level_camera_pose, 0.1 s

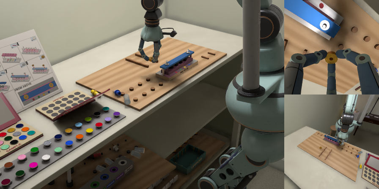R 32 674 1492, -1 100 0, -60 -1 -80, 22, tips 0 -19 145, 17 9 146, -16 9 145. Base. Camera 779, -1 50 87, 100 1 0
R508669623499600500440499420022t500500500i500500500m500500500 B500500500

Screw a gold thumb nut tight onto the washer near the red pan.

R519667623500600500447500415007t500510495i487493493m513492493
